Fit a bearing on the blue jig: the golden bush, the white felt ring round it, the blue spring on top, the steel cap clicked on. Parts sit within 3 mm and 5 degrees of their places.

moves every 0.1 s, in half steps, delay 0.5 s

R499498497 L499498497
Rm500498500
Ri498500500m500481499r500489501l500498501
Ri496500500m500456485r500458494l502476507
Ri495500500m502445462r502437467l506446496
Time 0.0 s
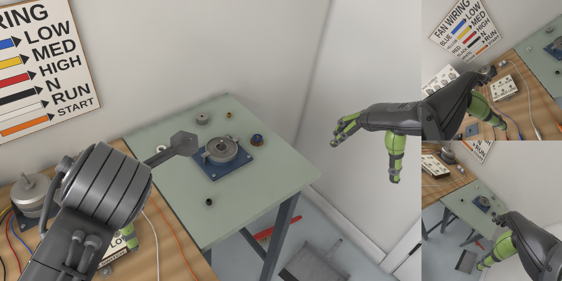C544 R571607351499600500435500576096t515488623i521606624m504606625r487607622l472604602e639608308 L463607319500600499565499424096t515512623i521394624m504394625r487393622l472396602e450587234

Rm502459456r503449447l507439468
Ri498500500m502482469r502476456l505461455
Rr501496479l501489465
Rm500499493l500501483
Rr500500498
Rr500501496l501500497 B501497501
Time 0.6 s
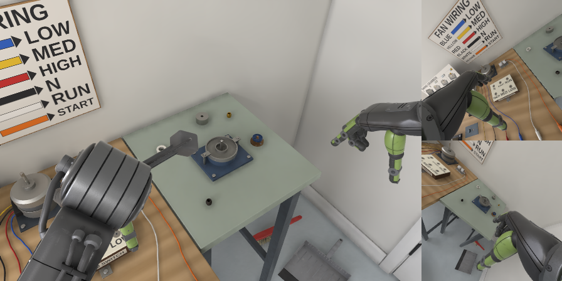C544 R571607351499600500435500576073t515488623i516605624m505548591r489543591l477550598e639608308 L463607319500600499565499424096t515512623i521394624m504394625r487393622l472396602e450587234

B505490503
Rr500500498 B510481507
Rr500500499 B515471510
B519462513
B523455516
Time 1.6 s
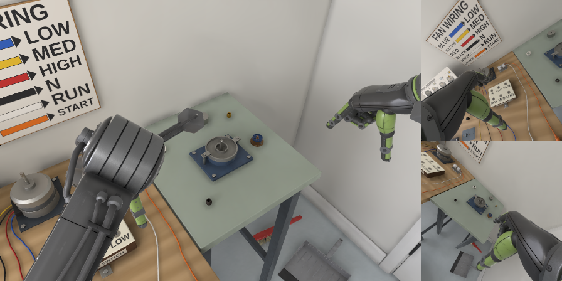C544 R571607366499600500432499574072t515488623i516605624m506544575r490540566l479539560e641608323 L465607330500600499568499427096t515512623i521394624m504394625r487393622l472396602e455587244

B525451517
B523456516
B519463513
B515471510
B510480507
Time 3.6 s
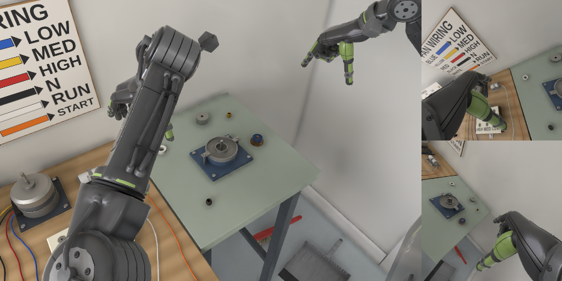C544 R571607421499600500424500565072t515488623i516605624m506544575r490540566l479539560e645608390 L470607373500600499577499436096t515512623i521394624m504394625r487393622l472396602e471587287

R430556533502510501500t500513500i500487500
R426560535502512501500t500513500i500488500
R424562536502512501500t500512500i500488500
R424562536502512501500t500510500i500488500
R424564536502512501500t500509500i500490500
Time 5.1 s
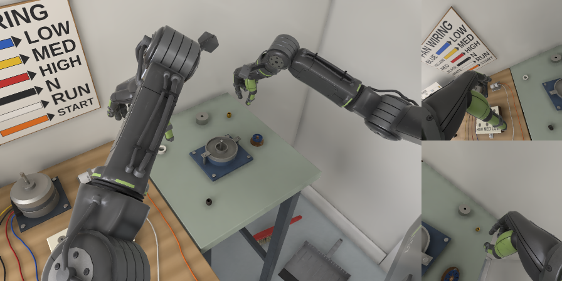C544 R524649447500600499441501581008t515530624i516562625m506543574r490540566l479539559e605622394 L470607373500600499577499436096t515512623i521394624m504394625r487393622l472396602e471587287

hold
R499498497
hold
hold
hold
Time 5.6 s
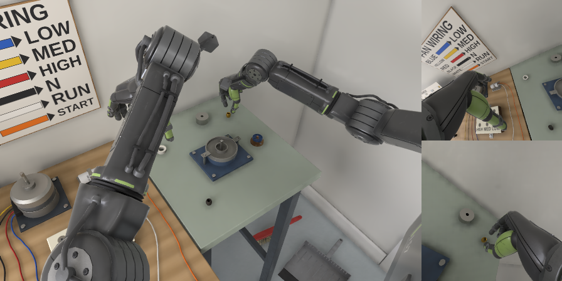C544 R515661452500600499442501582011t515528624i515565625m506543575r490541566l479539560e594623392 L470607373500600499577499436096t515512623i521394624m504394625r487393622l472396602e471587287

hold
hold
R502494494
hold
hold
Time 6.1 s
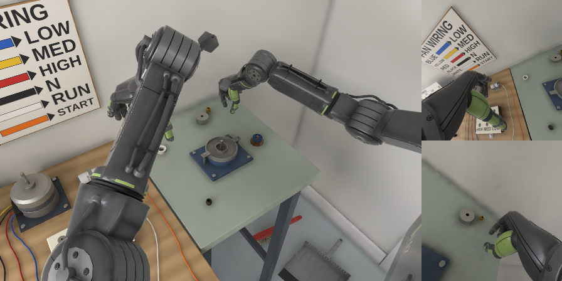C544 R515661452500600500442500582011t515528624i515565625m506543575r490540566l479539560e593623392 L470607373500600499577499436096t515512623i521394624m504394625r487393622l472396602e471587287

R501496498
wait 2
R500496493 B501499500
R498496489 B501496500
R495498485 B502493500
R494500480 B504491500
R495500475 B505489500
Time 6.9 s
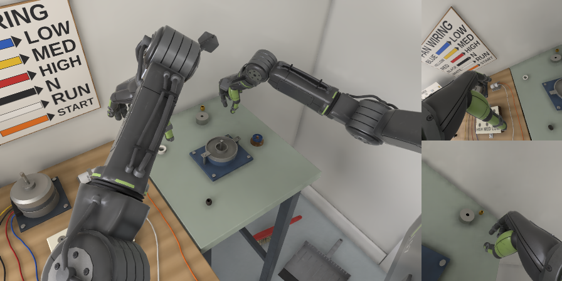C544 R515660452500600500442500582011t515528624i515565625m506543575r490540566l479539560e594623392 L470607373500600499577499436096t515512623i521394624m504394625r487393622l472396602e471587287

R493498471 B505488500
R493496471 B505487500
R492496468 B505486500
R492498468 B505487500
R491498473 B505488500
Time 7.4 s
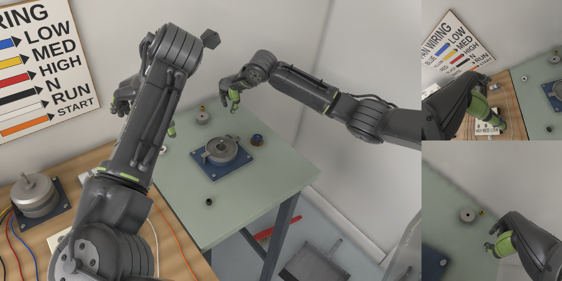C544 R515660452500600500442500582011t515528624i515565625m506543575r490540566l479539560e595625395 L471607376500600499577499436096t515512623i521394624m504394625r487393622l472396602e472587291

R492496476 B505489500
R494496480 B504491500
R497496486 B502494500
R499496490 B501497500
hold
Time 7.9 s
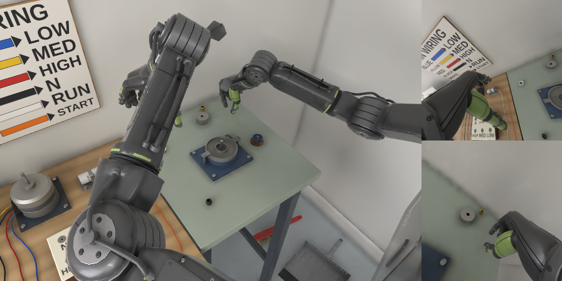C544 R516660452500600500442500582011t515528624i515565625m506543575r490540566l479539560e598627399 L474607383500600499577499436096t515512623i521394624m504394625r487393622l472396602e474587297

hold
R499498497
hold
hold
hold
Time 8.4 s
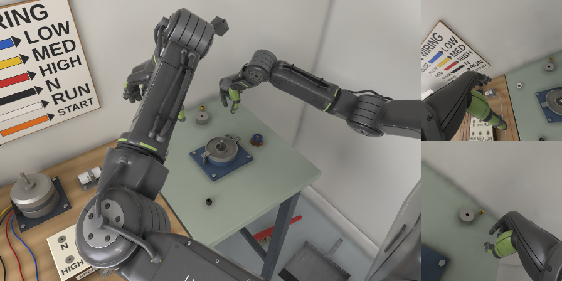C544 R515660452500600500442500582011t515528624i515565625m506543575r490540566l479539560e599628402 L475607387500600499577499436096t515512623i521394624m504394625r487393622l472396602e475587301

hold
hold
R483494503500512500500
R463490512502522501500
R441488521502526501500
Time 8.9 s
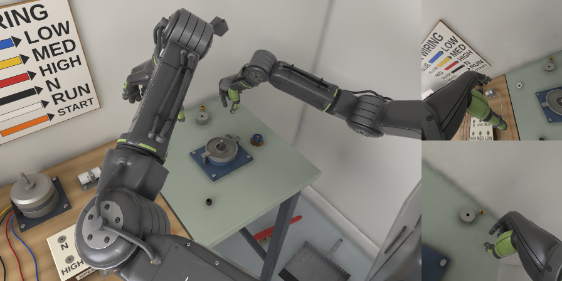C544 R515660452500600500442500582011t515528624i515565625m506543575r490540566l479539560e599628402 L474607387500600499577499436096t515512623i521394624m504394625r487393622l472396602e475587301

R429490525503526499500
R429492525503516499500
R441496521
R462502514
R482506505
R494504501
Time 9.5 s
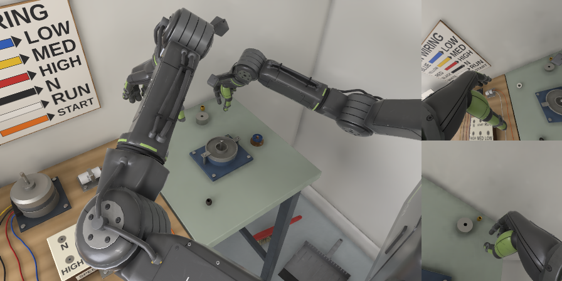C544 R506659456500600500456500590011t515528624i515565625m506543575r490540566l479539560e583623401 L474607387500600499577499436096t515512623i521394624m504394625r487393622l472396602e475587301

hold
R502498497
R502498497
hold
hold
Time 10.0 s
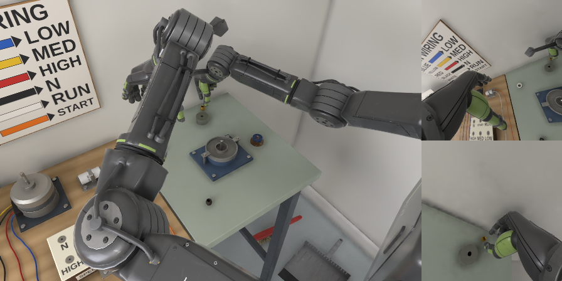C544 R495661460500600500460500592011t515528624i515565625m506543575r490540566l479539560e571616399 L474607387500600499577499436096t515512623i521394624m504394625r487393622l472396602e475587301

R499506497
R499518497
R499524497
R499524497
R501518496
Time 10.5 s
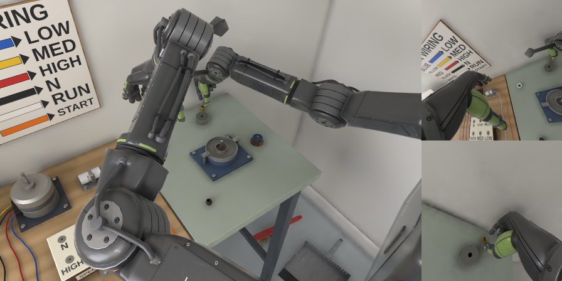C544 R494661460500600500460500592011t515528624i515565625m506543575r490540566l479539560e571617399 L474607387500600499577499436096t515512623i521394624m504394625r487393622l472396602e475587301

R502510497
hold
hold
Rt500505500i500495500
hold
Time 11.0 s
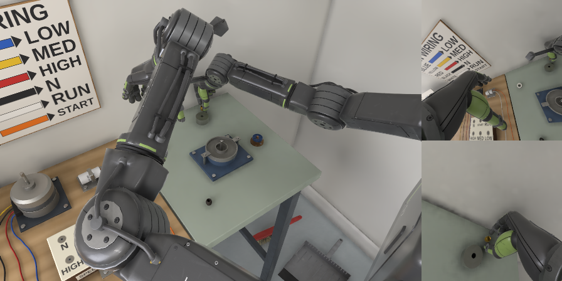C544 R494667460500600500460500592011t515528624i515565625m506543575r490540566l479539560e570617397 L474607387500600499577499436096t515512623i521394624m504394625r487393622l472396602e475587301

Rt500505500i501494500
Rt500505500i501494500
Rt500501500i500498500
Rt500505498i500495498m500500498r500501499l500500499
R502494497t501508497i501493497m500500497r500500497l501500497
R502478497500496500500m500500497
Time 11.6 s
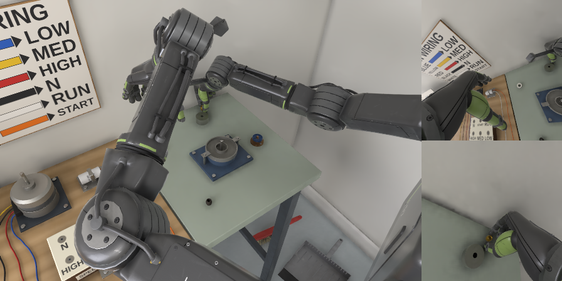C544 R494668460500600500460500592006t515532625i515562626m506543575r490540566l479539560e570617397 L474607387500600499577499436096t515512623i521394624m504394625r487393622l472396602e475587301

R502458494500492500500t500509498i501492498m500500497r500500497
R504438483500488500500m500500497r500500497l500500497
R509428468500486500500m500500497r500500497
R516432443500484500500
R522442423498484499500t501508498m500500497r500501497l500501498e541522507
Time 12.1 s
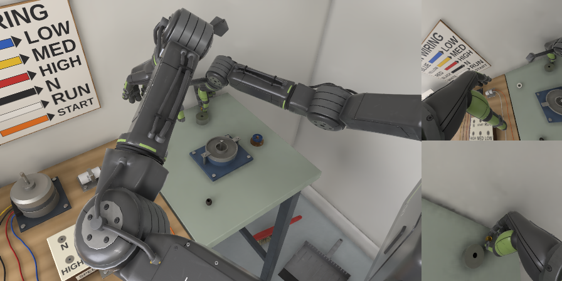C544 R494667460500600500459500591003t515533624i516559625m506544573r490540564l479539558e571617397 L474607387500600499577499436096t515512623i521394624m504394625r487393622l472396602e475587301

R524458408498484499500e542524506
R526468402498484499500e537528498
R526480398498484499500m500500497r499501499l500501499e532530492
R526486398498484499500
R526494398498486499500
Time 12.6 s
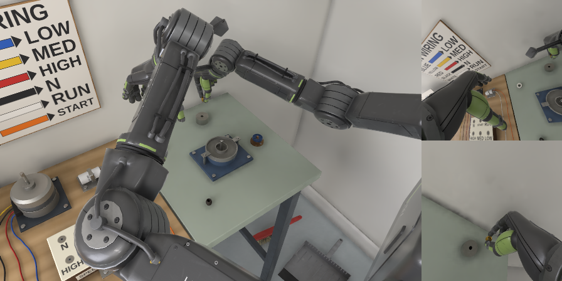C544 R496652454500600501450499587003t515534625i516559626m506544569r490540561l479539555e577620400 L474607387500600499577499436096t515512623i521394624m504394625r487393622l472396602e475587301

R527500401498490499500r500501499
R523508414498494499500
R517514430
R511514454
R505512474
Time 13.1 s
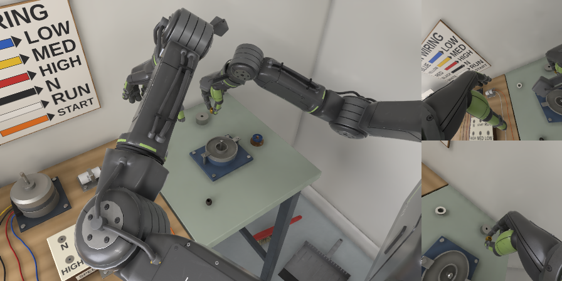C544 R503644426500600501437499577003t515534625i516559626m506544565r490541558l478541553e589629398 L474607386500600499577499436096t515512623i521394624m504394625r487393622l472396602e475587301

R502508489
hold
R501498498
hold
hold
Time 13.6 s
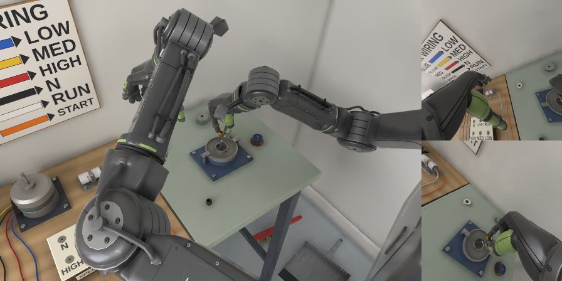C544 R508647409500600500434500575003t515534625i516559626m506544565r490542557l478541553e592634395 L474607386500600499577499436096t515512623i521394624m504394625r487393622l472396602e475587301

hold
R500498500t502509498m500501500
R502500501
R502504501
R503506499
R501506498
R501504498
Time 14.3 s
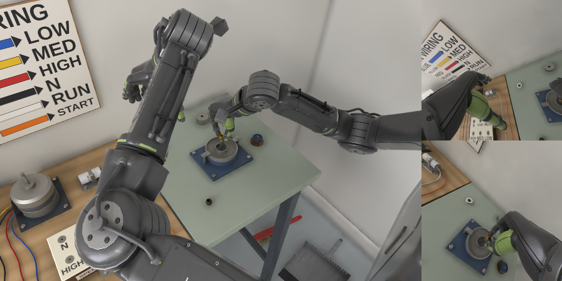C544 R508648408500600500434500575003t515534625i516559626m506544565r490542557l478541553e592635394 L474607386500600499577499436096t515512623i521394624m504394625r487393622l472396602e475587301

R501502498
R501502498
R501504498
R499506497
R499506497
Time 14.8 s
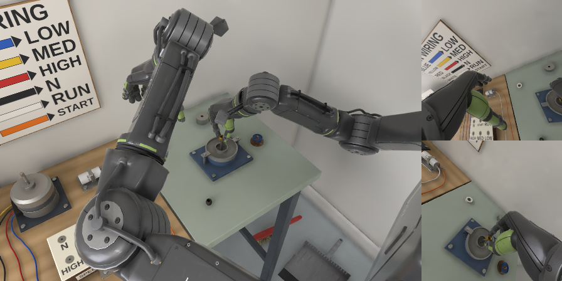C544 R508650408500600500434500575003t516534625i516559626m506545565r490542557l478541553e593635394 L474607386500600499577499436096t515512623i521394624m504394625r487393622l472396602e475587301

R501506498
R501506498
R501506498
R499508497
R501508498
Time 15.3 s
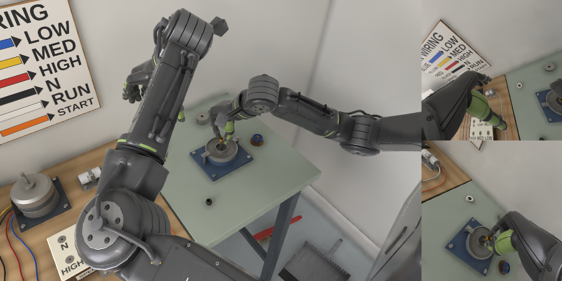C544 R508652408500600500434500575003t516534625i516559626m506545565r490542557l478541553e594636393 L474607386500600499577499436096t515512623i521394624m504394625r487393622l472396602e475587301

R501508498
R501508498
R499506497
R499506497
R501506498
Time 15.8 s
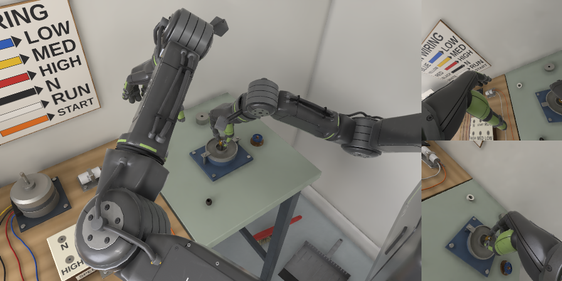C544 R508654408500600500434500575003t516534625i516559626m506545565r490542557l478541553e595637393 L474607386500600499577499436096t515512623i521394624m504394625r487393622l472396602e475587301

Rt499508497
hold
hold
hold
hold
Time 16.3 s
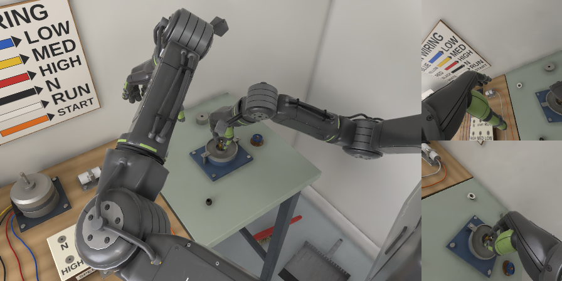C544 R508657408500600500434500575003t516534625i516559626m506545565r490542557l478541553e595638392 L474607386500600499577499436096t515512623i521394624m504394625r487393622l472396602e475587301

R500500500
hold
hold
hold
Rt500504499i500496499
R501498498t500501500i500501500
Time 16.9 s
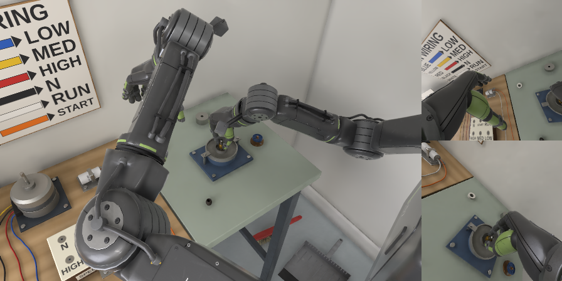C544 R508657408500600500434500575003t515534624i516559626m506545565r490542557l478541553e595638392 L474607386500600499577499436096t515512623i521394624m504394625r487393622l472396602e475587301

Rt500498500i500502500
R501492498t500496500i500504500
R501470498t500490500i499512500m500500502r500500502l500500502
R496444499500498500500t500489500i499514500m500498504r500500503
R477432502500496500500t500493500i499509500m500499503r500499504l501498503
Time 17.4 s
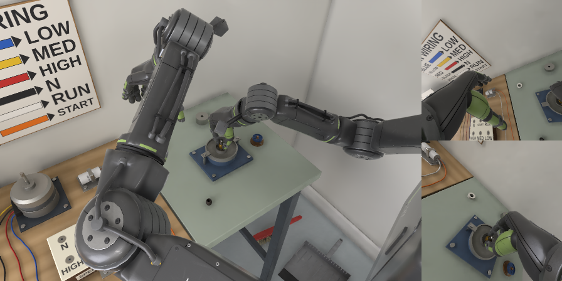C544 R508657408500600500434500575004t515533624i516558626m506545565r490542557l478541553e595638392 L474607386500600499577499436096t515512623i521394624m504394625r487393622l472396602e475587301

R455436504500496500500m500498505r500500504l501498503
R426466507500496500500m500500506l500500503
R406500508502496501500r500500502l500500503
R402524510502496501500m500500502r500500502
R404538511502496501500m500501501
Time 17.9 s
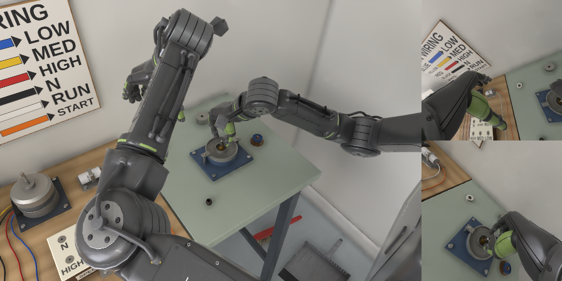C544 R508651409500600500433500575018t515524625i515569626m506544567r490542559l478541554e593636394 L474607387500600499577499436096t515512623i521394624m504394625r487393622l472396602e475587301

R409548512r500499501l501500501
R414554511502498501500r500499501
R430552509m500500501
R448546506r500499501
R469534504
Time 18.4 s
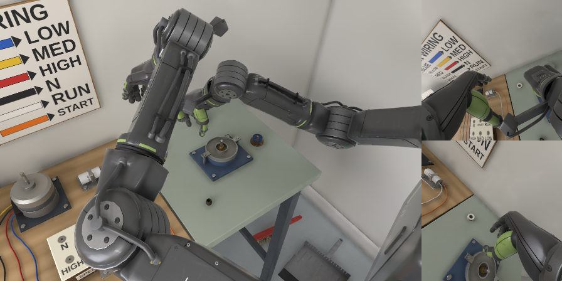C544 R488646411500600499431501572021t515521625i515573626m506543573r490541564l478539558e575628392 L474607387500600499577499436096t515512623i521394624m504394625r487393622l472396602e475587301

R486522503
R497510501501500503500
hold
hold
hold
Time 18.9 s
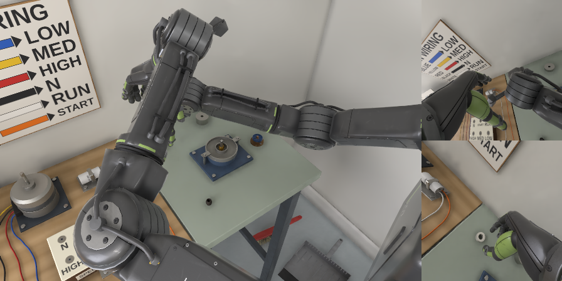C544 R467659414501600499429501571022t515521625i515573626m507544574r490540565l479539559e559621384 L474607386500600499577499436096t515512623i521394624m504394625r487393622l472396602e475587301

hold
R503508495
R503516492
R503520492
R502518497
